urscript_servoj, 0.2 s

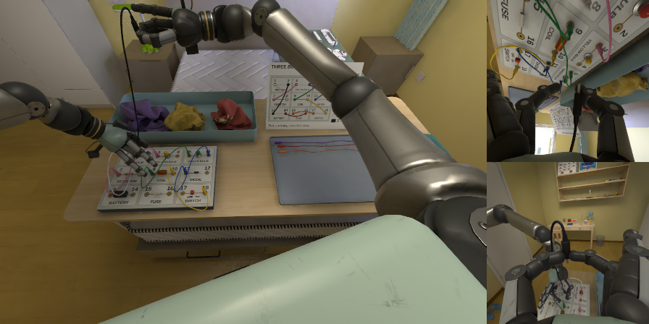R joints 75 28 -53 75 -40 36 155, 675 52 504, 7 100 1, 100 -7 0, 5, tips 0 -13 129, 23 88 140, 0 9 130, -23 91 138. L joints 104 41 -121 86 -41 28 -26, 634 168 175, 10 -50 -86, 98 18 0, 22, tips 0 21 145, 23 -102 129, 0 -19 147, -23 -99 132. Torso joints 768. Base. Head -19 54. Camera 126 -23 685, 55 -19 -81, -32 -95 0
servoj([1.3151, 0.4949, -0.9327, 1.3103, -0.7055, 0.6356, 2.7084]) # right
rq_move(245) # right
set_thumb([0.000, -0.013, 0.129]) # right
set_index([0.023, 0.088, 0.140]) # right
set_middle([0.000, 0.009, 0.130]) # right
set_ring([-0.023, 0.091, 0.138]) # right
servoj([1.8219, 0.7165, -2.1159, 1.4953, -0.7153, 0.4871, -0.4477]) # left
rq_move(210) # left
set_thumb([0.000, 0.021, 0.145]) # left
set_index([0.023, -0.102, 0.129]) # left
set_middle([0.000, -0.019, 0.147]) # left
set_ring([-0.023, -0.099, 0.132]) # left
set_torso([0.768])
set_base([0.000, 0.000, 0.0000])
set_head([-0.3229, 0.9443])

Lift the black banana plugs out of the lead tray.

servoj([1.3089, 0.4948, -0.9346, 1.3082, -0.7036, 0.6374, 2.7009]) # right
rq_move(255) # right
set_thumb([0.000, -0.011, 0.127]) # right
set_middle([0.000, 0.005, 0.128]) # right
set_ring([-0.023, 0.092, 0.138]) # right
rq_move(209) # left
set_middle([0.000, -0.020, 0.147]) # left
set_ring([-0.023, -0.103, 0.128]) # left
set_base([0.000, 0.000, 0.0002])
set_head([-0.3213, 0.9442])
